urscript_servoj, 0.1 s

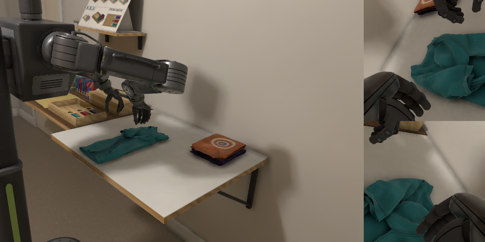R joints 77 36 -106 116 40 -62 72, 444 -51 896, -12 -5 -99, 90 41 -13, 16, tips 13 27 103, 18 56 104, 3 55 105, -10 57 102, -24 58 92. L joints 54 53 -79 120 44 -61 39, 440 136 897, -11 7 -99, -84 53 13, 34, tips 13 -16 104, 18 -62 105, 3 -63 105, -10 -63 102, -23 -64 92. Torso joints 782. Base. Camera -336 -1041 1385, 69 64 -35, 70 -71 7
servoj([1.3427, 0.6251, -1.8486, 2.0270, 0.6972, -1.0783, 1.2517]) # right
rq_move(204) # right
set_thumb([0.013, 0.027, 0.103]) # right
set_index([0.018, 0.056, 0.104]) # right
set_middle([0.003, 0.055, 0.105]) # right
set_ring([-0.010, 0.057, 0.102]) # right
set_little([-0.024, 0.058, 0.092]) # right
servoj([0.9448, 0.9259, -1.3757, 2.0930, 0.7763, -1.0679, 0.6823]) # left
rq_move(147) # left
set_thumb([0.013, -0.016, 0.104]) # left
set_index([0.018, -0.062, 0.105]) # left
set_middle([0.003, -0.063, 0.105]) # left
set_ring([-0.010, -0.063, 0.102]) # left
set_little([-0.023, -0.064, 0.092]) # left
set_torso([0.782])
set_base([0.000, 0.000, 0.0000])

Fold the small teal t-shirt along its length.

servoj([1.3236, 0.5747, -1.8548, 1.9990, 0.6524, -1.0917, 1.3178]) # right
rq_move(187) # right
set_thumb([0.013, 0.022, 0.104]) # right
set_index([0.018, 0.056, 0.105]) # right
set_middle([0.003, 0.057, 0.105]) # right
set_ring([-0.010, 0.056, 0.102]) # right
servoj([0.9452, 0.9530, -1.3785, 2.0930, 0.7983, -1.0289, 0.6293]) # left
set_middle([0.003, -0.064, 0.105]) # left
set_little([-0.023, -0.064, 0.091]) # left
set_torso([0.780])
